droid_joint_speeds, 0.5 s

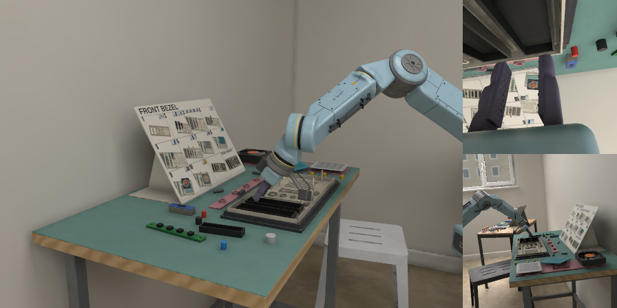R joints 19 50 42 83 121 -57 -86, 741 9 62, 49 -24 -84, 43 90 -1, 29. Torso joints 418. Base. Camera 806 896 352, 0 -98 -21, -100 0 0

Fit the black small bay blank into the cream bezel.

[-0.40, 0.37, 0.07, -0.86, 0.20, -0.34, -0.33, 0.47, 0.000, 0.000, 0.000, 0.000]
